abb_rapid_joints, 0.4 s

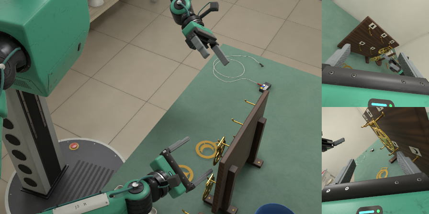R joints 34 56 -48 107 -40 22 -53, 609 -166 180, 48 88 -7, 76 -45 -46, 95. L joints 114 58 -129 131 -17 -27 -26, 577 130 291, 72 -66 -23, -40 -66 64, 110. Torso joints 616. Camera 746 -827 1064, -24 65 -72, 94 34 0
T_ROB_R: MoveAbsJ [33.7,55.9,-48.3,107.2,-39.6,21.7,-53.1], vmax, fine, tool0;
T_ROB_R: g_MoveTo 95.0;
T_ROB_L: MoveAbsJ [114.3,57.8,-128.9,130.7,-16.8,-26.6,-26.4], vmax, fine, tool0;
T_ROB_L: g_MoveTo 110.0;
Set_torso [616.3];

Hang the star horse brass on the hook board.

T_ROB_R: MoveAbsJ [38.5,51.0,-53.1,103.5,-42.9,19.8,-50.8], vmax, fine, tool0;
T_ROB_L: MoveAbsJ [114.3,57.9,-128.8,130.8,-16.8,-26.6,-26.3], vmax, fine, tool0;
